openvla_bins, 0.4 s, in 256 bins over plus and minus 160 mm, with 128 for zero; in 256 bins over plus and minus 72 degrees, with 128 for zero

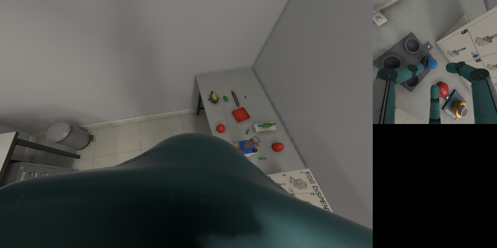R 383 360 790, 58 32 75, 45 65 -62, 50, tips 0 -33 152, 28 16 152, -29 17 152. Base. Camera 962, 0 -42 -91

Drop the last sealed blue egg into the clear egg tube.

131 130 134 128 128 128 85 128 128 128 128 128 128 128 128 128 128 128 128
